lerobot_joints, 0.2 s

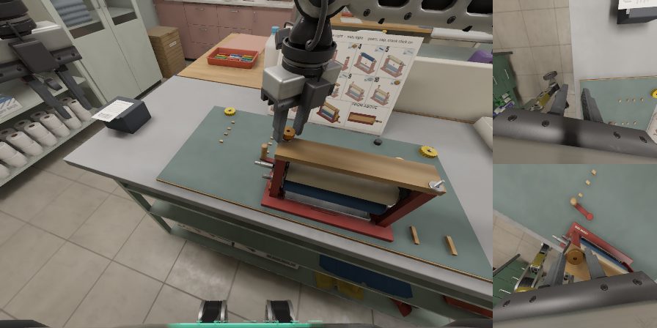R joints 108 31 -93 107 -73 91 -132, 391 -82 1082, 1 1 -100, 47 -88 0, 37. L joints 103 64 -82 100 -80 109 -87, 419 330 1118, 0 0 -100, 82 -57 0, 26. Torso joints 440. Base. Head 0 50. Camera 117 0 1309, 64 0 -77, 0 -100 0
{"right_j1.pos": 108.3, "right_j2.pos": 31.0, "right_j3.pos": -92.9, "right_j4.pos": 107.3, "right_j5.pos": -73.3, "right_j6.pos": 91.3, "right_j7.pos": -131.7, "right_grip.pos": 34, "left_j1.pos": 103.4, "left_j2.pos": 64.1, "left_j3.pos": -81.8, "left_j4.pos": 100.1, "left_j5.pos": -80.4, "left_j6.pos": 108.8, "left_j7.pos": -87.0, "left_grip.pos": 24, "t1.pos": 440.3, "forward.pos": 0.0, "left.pos": 0.0, "turn_left.pos": 0.0, "pan.pos": -0.1, "tilt.pos": 50.0}

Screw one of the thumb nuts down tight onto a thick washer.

{"right_j1.pos": 106.5, "right_j2.pos": 31.1, "right_j3.pos": -90.9, "right_j4.pos": 107.3, "right_j5.pos": -74.3, "right_j6.pos": 92.6, "right_j7.pos": -156.8, "right_grip.pos": 19, "left_j1.pos": 103.3, "left_j2.pos": 64.2, "left_j3.pos": -81.8, "left_j4.pos": 100.2, "left_j5.pos": -80.5, "left_j6.pos": 108.7, "left_j7.pos": -87.0, "left_grip.pos": 24, "t1.pos": 441.0, "forward.pos": 0.0, "left.pos": 0.0, "turn_left.pos": 0.0, "pan.pos": -0.1, "tilt.pos": 50.0}
